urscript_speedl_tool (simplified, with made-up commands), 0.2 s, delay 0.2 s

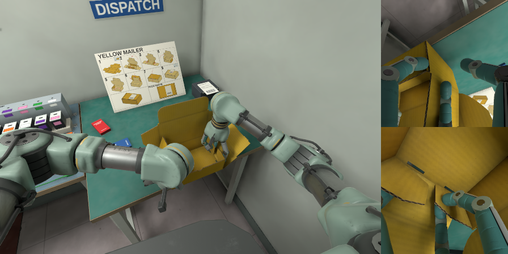R 92 585 493, -6 99 13, -55 -14 82, 41, tips 0 -71 147, 7 0 141, -6 -3 140. L -85 545 328, -19 89 42, -90 1 -43, 43, tips 0 35 145, 31 -17 147, -17 -7 139. Base. Head -18 44. Camera 1430, 0 69 72, 100 0 0

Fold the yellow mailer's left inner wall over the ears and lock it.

right: speedl(in_tool([0.002, 0.000, -0.001, 0.00, 0.00, 0.00]), a=5)
right: rq_move(208)
right: set_thumb([0.000, 0.000, 0.000])
right: set_index([0.000, 0.000, 0.000])
right: set_middle([0.000, 0.000, 0.000])
left: speedl(in_tool([-0.011, -0.013, 0.011, 0.00, -0.18, 0.04]), a=5)
left: rq_move(81)
left: set_thumb([0.000, 0.000, 0.000])
left: set_index([-0.003, -0.002, 0.002])
left: set_middle([-0.053, -0.032, -0.007])
set_base([0.000, 0.000, 0.00])
set_head([0.00, 0.00])
